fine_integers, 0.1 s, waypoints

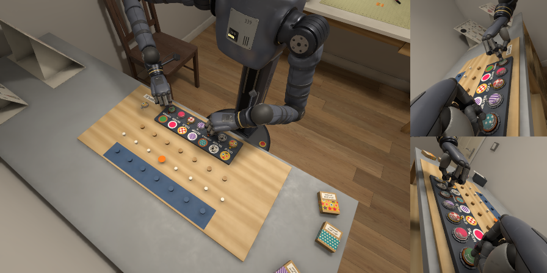R 423 -105 863, 11 34 -93, 50 79 35, 0, tips 21 44 80, 17 47 124, 6 44 75, -10 40 66, -22 38 60. L 395 110 872, 13 -32 -94, -58 74 -33, 0, tips 21 -44 80, 17 -48 125, 6 -44 75, -10 -40 66, -22 -39 60. Base. Camera 785 421 1582, -41 -36 -84, -67 74 1
42342,-10519,86308,8304,29611,5733,0,2090,4432,8009,1726,4738,12434,585,4368,7459,-967,3988,6583,-2216,3849,6004,39492,11012,87200,-9815,29077,-5432,0,2060,-4388,8026,1711,-4828,12465,579,-4355,7461,-961,-3980,6634,-2234,-3869,5964,0,0,0

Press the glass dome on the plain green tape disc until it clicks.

42327,-10551,85886,8491,29740,5379,0,2144,4483,8051,1626,5038,12534,588,4345,7528,-970,3980,6662,-2243,3834,6095,39604,11695,88392,-9829,29091,-5428,0,2060,-4398,8001,1629,-4917,12532,588,-4365,7507,-967,-3992,6648,-2217,-3861,5977,1,-1,0
